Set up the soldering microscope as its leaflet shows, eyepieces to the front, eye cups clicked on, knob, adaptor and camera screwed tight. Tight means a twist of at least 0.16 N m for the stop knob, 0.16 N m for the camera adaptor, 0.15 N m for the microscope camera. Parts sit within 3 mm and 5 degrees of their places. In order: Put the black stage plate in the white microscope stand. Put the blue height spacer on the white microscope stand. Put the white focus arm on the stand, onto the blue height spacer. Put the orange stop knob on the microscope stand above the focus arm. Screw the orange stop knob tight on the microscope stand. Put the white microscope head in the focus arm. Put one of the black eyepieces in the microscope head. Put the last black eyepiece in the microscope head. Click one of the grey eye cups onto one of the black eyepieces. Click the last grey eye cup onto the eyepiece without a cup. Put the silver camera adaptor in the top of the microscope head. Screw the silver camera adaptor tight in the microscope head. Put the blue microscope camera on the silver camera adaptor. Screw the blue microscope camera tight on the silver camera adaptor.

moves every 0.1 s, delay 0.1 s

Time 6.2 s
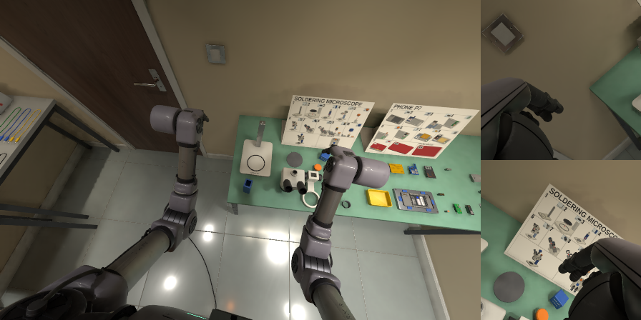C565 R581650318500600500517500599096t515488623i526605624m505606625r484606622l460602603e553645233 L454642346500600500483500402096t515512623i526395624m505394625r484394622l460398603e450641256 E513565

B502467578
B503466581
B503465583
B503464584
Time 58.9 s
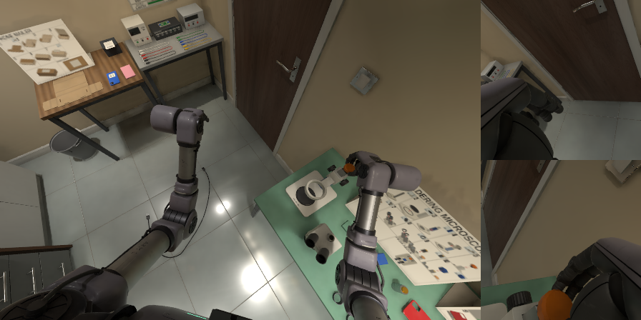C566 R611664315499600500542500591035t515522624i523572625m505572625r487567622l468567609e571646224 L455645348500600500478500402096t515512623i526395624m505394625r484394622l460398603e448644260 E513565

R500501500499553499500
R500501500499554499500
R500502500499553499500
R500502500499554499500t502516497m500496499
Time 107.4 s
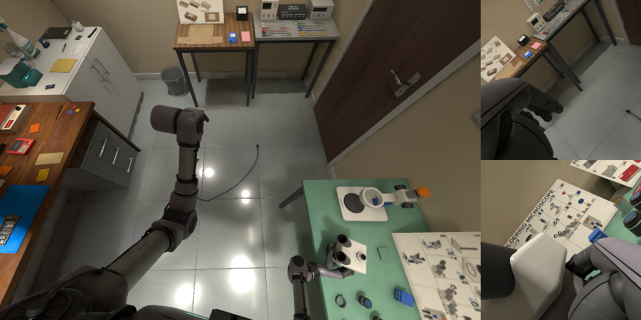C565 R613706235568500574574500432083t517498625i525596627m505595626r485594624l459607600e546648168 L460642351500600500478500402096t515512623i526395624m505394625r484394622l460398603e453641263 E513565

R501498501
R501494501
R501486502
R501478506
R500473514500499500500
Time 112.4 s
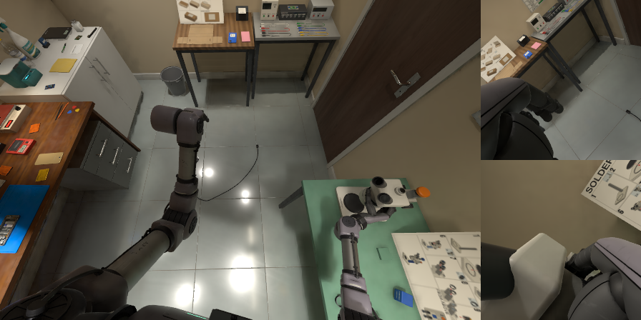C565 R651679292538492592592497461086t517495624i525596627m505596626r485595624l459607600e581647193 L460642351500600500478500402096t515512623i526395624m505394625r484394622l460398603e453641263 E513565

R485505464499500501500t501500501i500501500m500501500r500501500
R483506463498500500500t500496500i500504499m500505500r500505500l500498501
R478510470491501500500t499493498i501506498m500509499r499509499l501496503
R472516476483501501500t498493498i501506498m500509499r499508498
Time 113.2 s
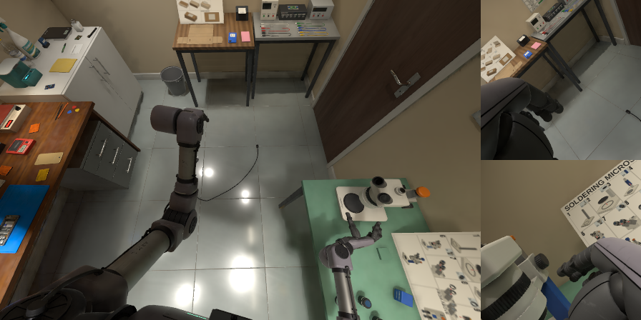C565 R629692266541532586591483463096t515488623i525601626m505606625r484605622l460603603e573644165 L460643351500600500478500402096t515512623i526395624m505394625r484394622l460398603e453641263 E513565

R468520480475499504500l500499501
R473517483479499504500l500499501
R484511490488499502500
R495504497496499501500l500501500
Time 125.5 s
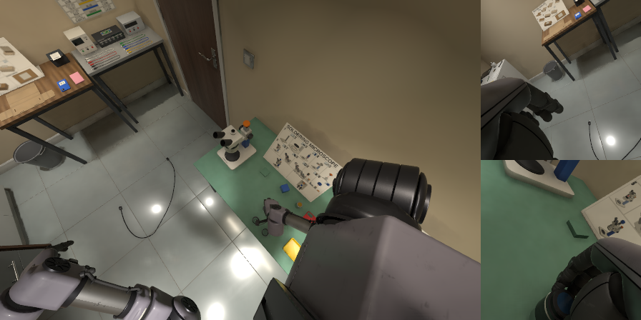C566 R539750287500600500506500600029t515526624i523571626m505570625r487567622l468567609e591642241 L380642235500600500584500446096t515512623i526395624m505394625r484394622l460398603e460641199 E443566

R487469510501499498500
R478469517503499497500t502515496m500494498
R469469523503498496500
R465470525503497495500
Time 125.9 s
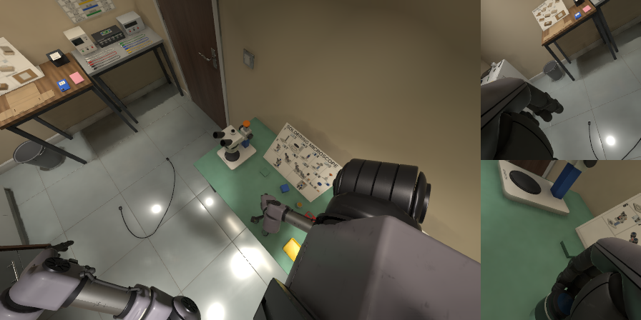C566 R530735294504600503504497600029t515526624i523570625m505570625r488564622l468565609e590640241 L380641235500600500584500446096t515512623i526395624m505394625r484394622l460398603e460639199 E443566

R463470527503497495500
R463471528504497495500
R465472528504496495500
R465471529504496495500
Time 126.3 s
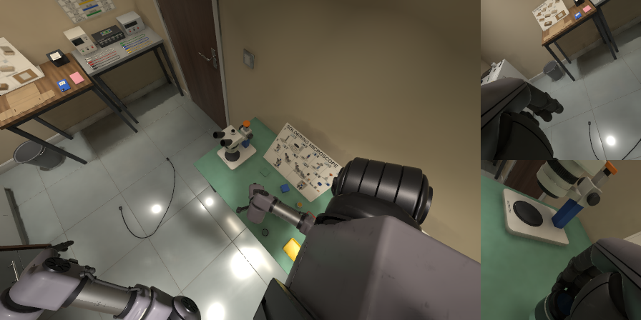C566 R515724305512599508499492600029t515526624i523570625m505570625r488564622l468564609e581647245 L380642235500600500584500446096t515512623i526395624m505394625r484394622l460398603e460641199 E443566

R464471530504496495500
R466473528504495494500
R465472528504495494500
R463472528503495494500
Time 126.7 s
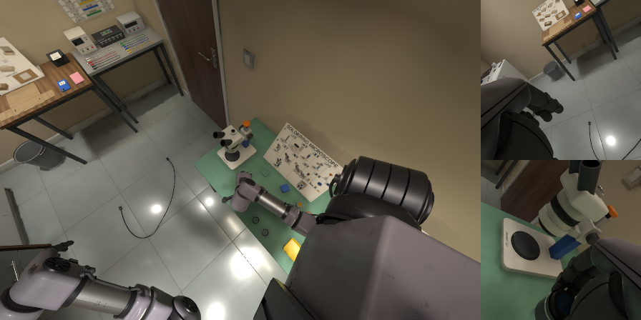C566 R500712318519597515491486599029t515526624i523570625m505570625r488564622l468564609e568651252 L380642235500600500584500446096t515512623i526395624m505394625r484394622l460398603e460641199 E443566

R462473528502495494500
R462473526502496494500
R462473524502496494500
R461472524501496494500
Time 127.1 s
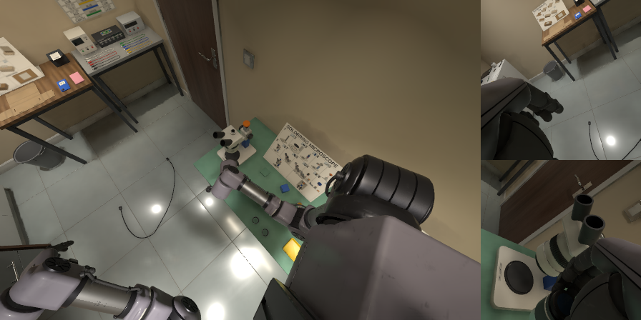C566 R484700330527594519483485597029t515526624i523570625m505570625r488564622l468564609e551653261 L380642235500600500584500446096t515512623i526395624m505394625r484394622l460398603e460641199 E443566

R462472525501496493500
R463471527503497492500
R466473529505498492500
R469474532507499491500
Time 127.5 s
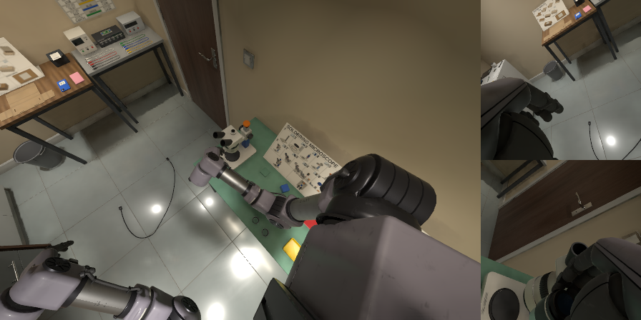C566 R468688342537590524477483596029t515526624i523570625m505570625r488564622l468564609e532650272 L380642235500600500584500446096t515512623i526395624m505394625r484394622l460398603e460641199 E443566

R474476536511499490500
R478477539514500489500
R485482535514500490500
R491488530512499492500
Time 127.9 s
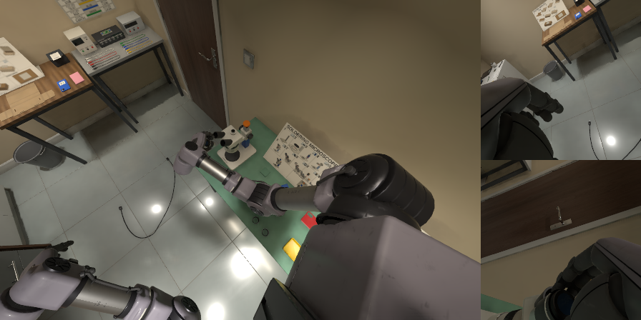C566 R459678358550577539473471592029t515526624i523570625m505570625r488564622l468564609e517643281 L380642235500600500584500446096t515512623i526395624m505394625r484394622l460398603e460641199 E443566

R499498524509499495500
R505506518506499497500
R505506510
R503503503
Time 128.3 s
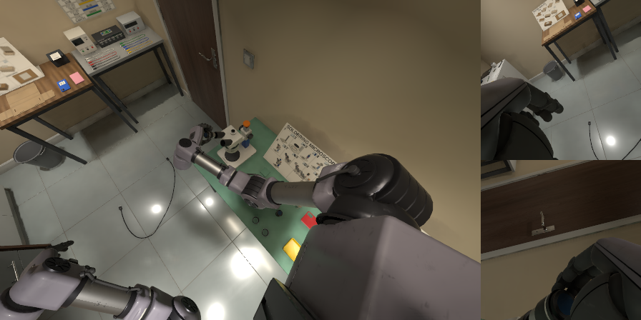C566 R460678367554570547470464588029t515526624i523570625m505570625r488564622l468564609e516641285 L380642235500600500584500446096t515512623i526395624m505394625r484394622l460398603e460641199 E443566

hold
hold
hold
hold
R502503500501501499500
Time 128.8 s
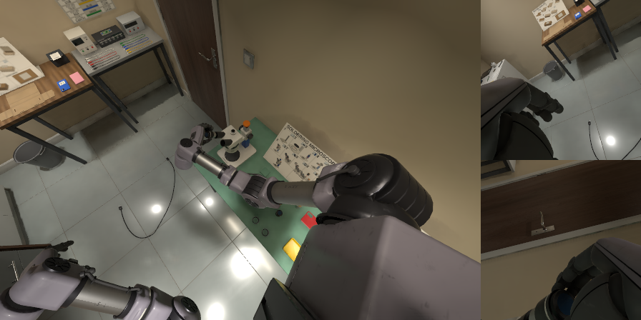C566 R460678367554570547470464588029t515526624i523570625m505570625r488564622l468564609e516641285 L380642235500600500584500446096t515512623i526395624m505394625r484394622l460398603e460641199 E443566

R504505501502501497500
R504505502
R504505503
R505506504
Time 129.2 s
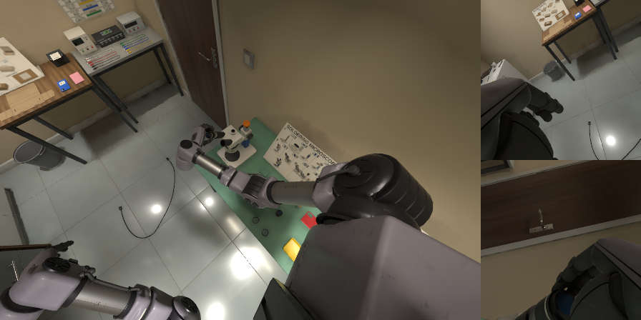C566 R462680367556568547470463588029t515526624i523570625m505569625r488564622l468564609e516641285 L380642235500600500584500446096t515512623i526395624m505394625r484394622l460398603e460641199 E443566

R506508505
R506507505
R506506504
R504504503t503515496
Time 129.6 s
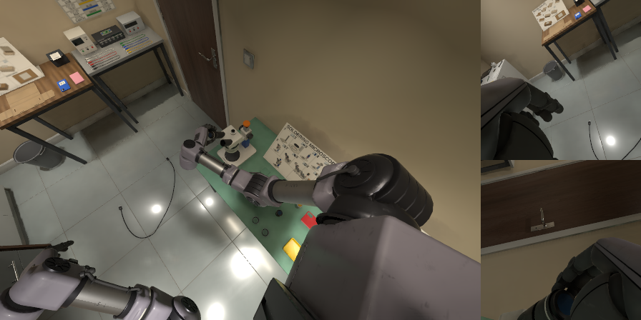C566 R465684369556568547470463588029t515526624i523570625m505569625r488564622l468564609e518642287 L380642235500600500584500446096t515512623i526395624m505394625r484394622l460398603e460641199 E443566

hold
hold
hold
Rt501508498i500495499m500497499
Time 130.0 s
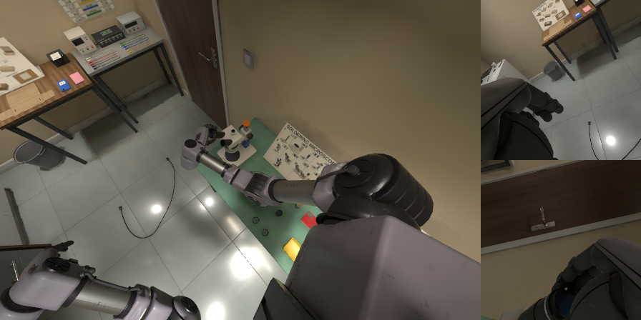C566 R465684370556568547470463588031t515524624i523571625m505570625r488564622l468564609e518642287 L380642235500600500584500446096t515512623i526395624m505394625r484394622l460398603e460641199 E443566

Rt499500500i500499500m500499500
Rt500499500i500501500m500501500r500501500l500501500
Rm500501500
Rt500499500i500501500m500501500r500502500l500502500
R500501500i500501500m500502500r500502500l500502500
Rt500495500i500505500m500505500r500505500l499505500
Rt500491500i501509500m500508500r499510500l498511500
Ri501507500r499511500l497512500
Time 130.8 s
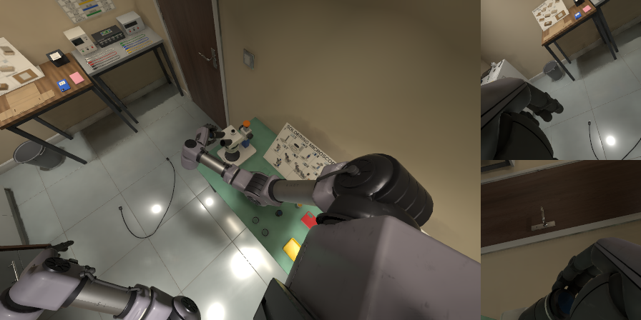C566 R465684370556568547470463588038t515521624i523575626m505574625r487568622l467569609e518641287 L380642235500600500584500446096t515512623i526395624m505394625r484394622l460398603e460641199 E443566

Ri500503500r499509500l498509500
hold
hold
R499499499
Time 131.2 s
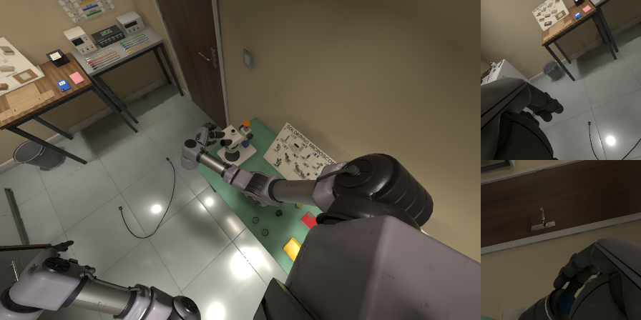C566 R465684370556568547470463588050t515514624i523580626m505579625r486579622l465580610e518642287 L380642235500600500584500446096t515512623i526395624m505394625r484394622l460398603e460641199 E443566

R498497498
R493491494
R486483488500499500500
R486483483500495502500
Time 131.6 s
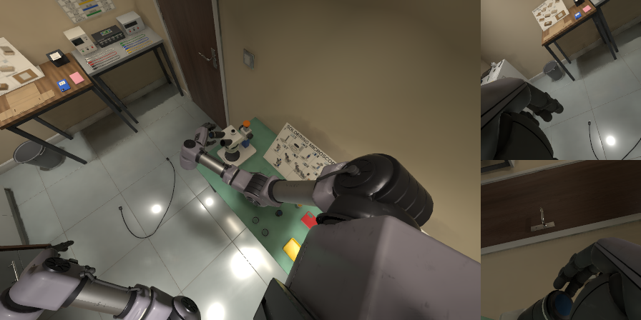C566 R463681368556568548470463588050t515514624i523579626m505579625r486579622l465580610e516641285 L380642235500600500584500446096t515512623i526395624m505394625r484394622l460398603e460641199 E443566

R494492480501488504500
R509501477504482505500
R522504473508477507500
R534507469511476508500
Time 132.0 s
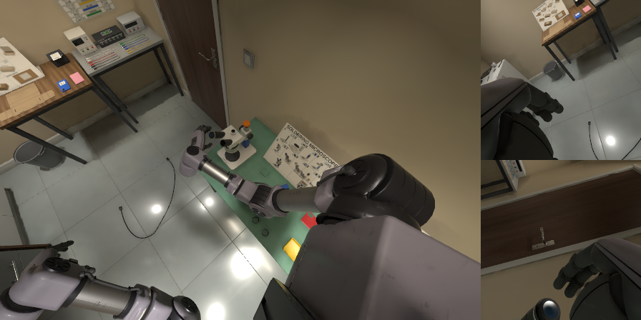C566 R461678359540569560455458579050t515514624i523579626m505579625r486579622l465580610e532650270 L380642235500600500584500446096t515512623i526395624m505394625r484394622l460398603e460641199 E443566

R543510467512479506500
R545515467511482504500
R544521468508484502500
R543526468505485501500
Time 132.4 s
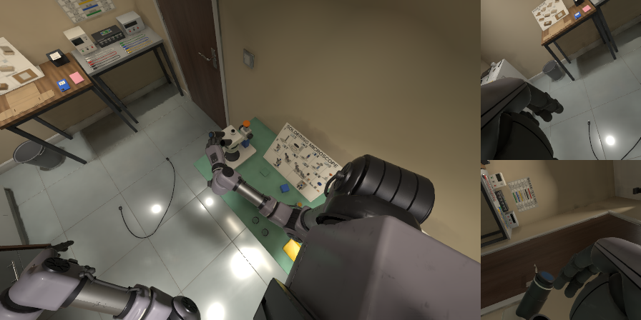C566 R477681346514561578439443555050t515514624i523579626m505579625r486579622l465580610e561650253 L380640235500600500584500446096t515512623i526395624m505394625r484394622l460398603e460639199 E443566

R541530469503485500500
R538531470500485498500
R537532471497484497500
R536531472495484497500
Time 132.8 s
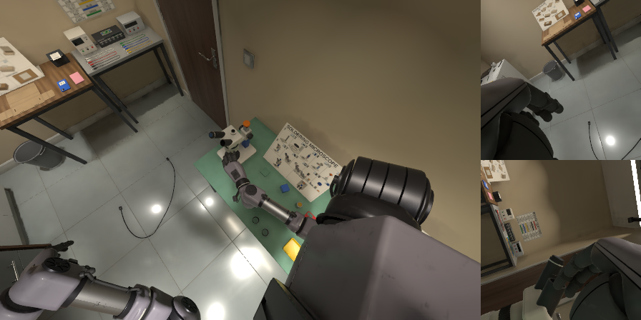C566 R494695332497559581428443539050t515514624i523579626m505579625r486579622l465580610e581646244 L380642235500600500584500446096t515512623i526395624m505394625r484394622l460398603e460641199 E443566

R537532471493483496500
R537530471490482495500
R538529472488482494500
R538526473487481494500
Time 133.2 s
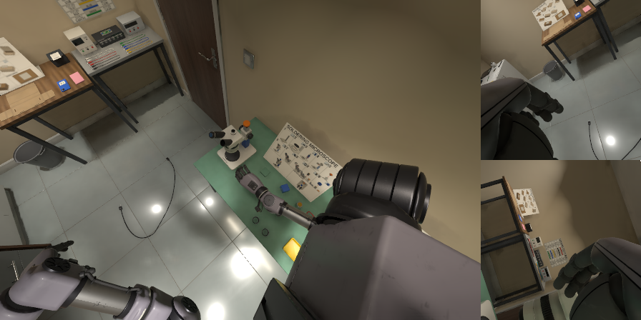C566 R509708319481569570416452524050t515514624i523579626m505579625r486579622l465580610e599638244 L380642235500600500584500446096t515512623i526395624m505394625r484394622l460398603e460641199 E443566

R538525471485480493500e540479522
R538523471484481492500e533480520
R538522471483481491500
R538523469483482489500
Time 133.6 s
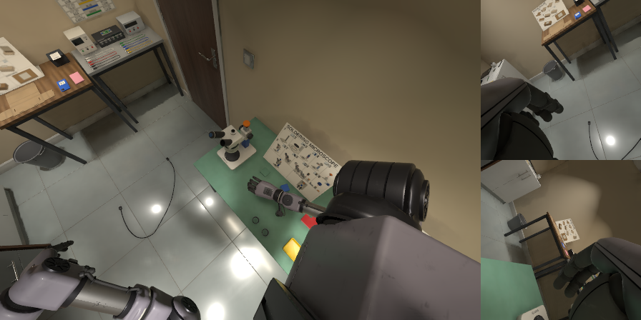C566 R525718306473584546407465508050t515514624i523579626m505579625r486579622l465580610e613628253 L380640236500600500584500446096t515512623i526395624m505394625r484394622l460398603e460639199 E443566

R538522471484484488500
R537522471484486487500
R537522472485487487500
R536521473487489487500
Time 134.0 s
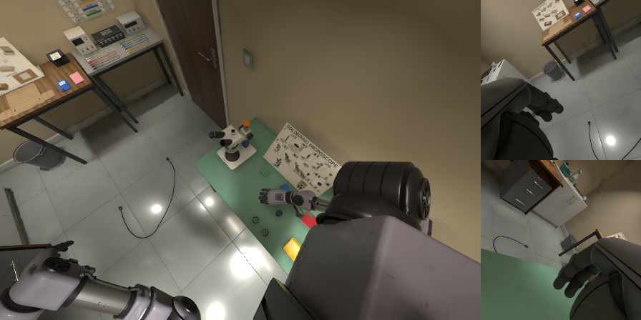C566 R542730292482597519402483492050t515514624i523579626m505579625r486579622l465580610e619625257 L380642235500600500584500446096t515512623i526395624m505394625r484394622l460398603e460641199 E443566

R535520475488491487500
R527520480491494489500
R518522487494496492500
R508518493497498495500
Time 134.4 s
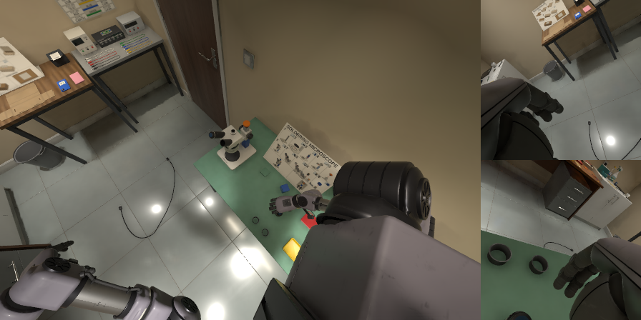C566 R556737282497600502402498481050t515514624i523579626m505579625r486579622l465580610e617625257 L380641235500600500584500446096t515512623i526395624m505394625r484394622l460398603e460639199 E443566

R502508498
hold
hold
hold
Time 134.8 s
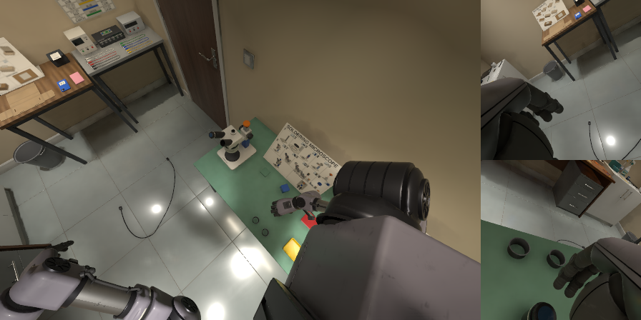C566 R558742280500600500402500480050t515514624i523579626m505579625r486579622l465580610e616628256 L380642235500600500584500446096t515512623i526395624m505394625r484394622l460398603e460641199 E443566

R499512500
R499524500
R498524500
R500519500
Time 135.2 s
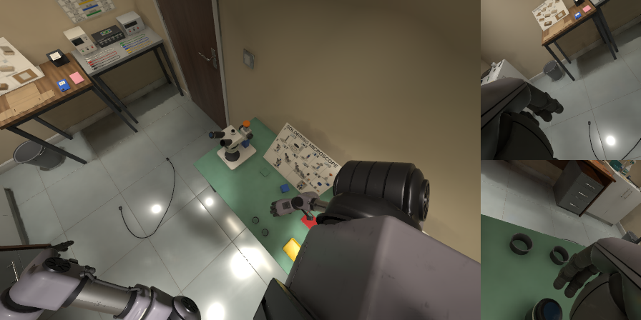C566 R557747281500600500402500480050t515514624i523579626m505579625r486579622l465580610e611631258 L380641235500600500584500446096t515512623i526395624m505394625r484394622l460398603e460639199 E443566

R501511500
hold
hold
hold
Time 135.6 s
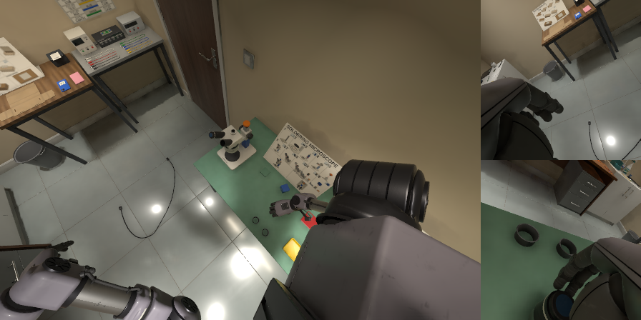C566 R557752280500600500402500480050t515514624i523579626m505579625r486579622l465580610e609634258 L380642235500600500584500446096t515512623i526395624m505394625r484394622l460398603e460641199 E443566

hold
Rt500503500i500498500m500498500r500498500l500499500
Rt500506500i499495500m500495500r500495500l501496500
Rt500509500i499492500m500492500r501491500l502493500
Rt500511500i499490500m500490500r501490500l502491500
Rt500507500i499492500r500494500
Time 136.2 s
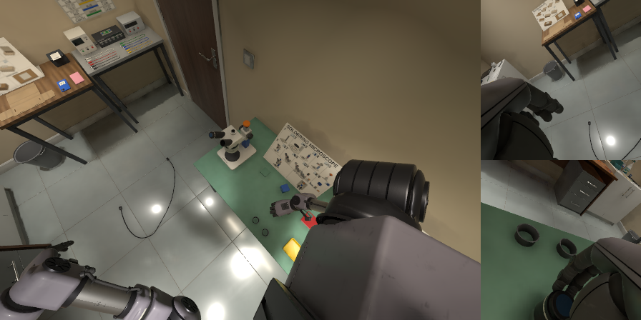C566 R558752280500600500402500480034t515523624i523571626m505571625r487571622l466573610e609634258 L380642235500600500584500446096t515512623i526395624m505394625r484394622l460398603e460641199 E443566

Rt500502499i500498499m500500499r500496500l501494500
Rt501508498i500496498m500500499
Rt501515496i500493498m500499499
R499498500m500497499
